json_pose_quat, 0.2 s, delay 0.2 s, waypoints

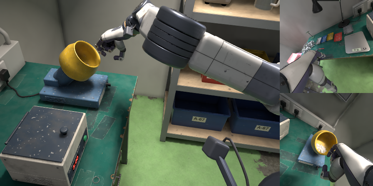R 374 -730 189, 9 -3 -100, 73 -68 9, 17, tips 17 24 106, 17 70 108, 7 43 74, -10 40 66, -21 39 59. L 499 -53 260, 0 0 -100, -100 0 0, 96, tips 15 12 123, 21 -106 124, 4 -106 125, -13 -107 122, -28 -104 102. Base. Camera 583 -16 672, -33 -68 -66, -92 38 6
{"right": {"position": [0.374, -0.730, 0.189], "rotation": [0.032, 0.915, 0.401, 0.033], "gripper": 0.017, "thumb": [0.017, 0.024, 0.106], "index": [0.017, 0.070, 0.108], "middle": [0.007, 0.043, 0.074], "ring": [-0.010, 0.040, 0.066], "little": [-0.021, 0.039, 0.059]}, "left": {"position": [0.499, -0.053, 0.260], "rotation": [0.000, 0.707, -0.707, 0.000], "gripper": 0.096, "thumb": [0.015, 0.012, 0.123], "index": [0.021, -0.106, 0.124], "middle": [0.004, -0.106, 0.125], "ring": [-0.013, -0.107, 0.122], "little": [-0.028, -0.104, 0.102]}, "base": [0.000, 0.000, 0.000]}

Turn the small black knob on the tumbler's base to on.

{"right": {"position": [0.334, -0.724, 0.174], "rotation": [0.072, 0.958, 0.266, 0.074], "gripper": 0.014, "thumb": [0.018, 0.028, 0.106], "index": [0.018, 0.065, 0.108], "middle": [0.007, 0.044, 0.074], "ring": [-0.010, 0.040, 0.065]}}
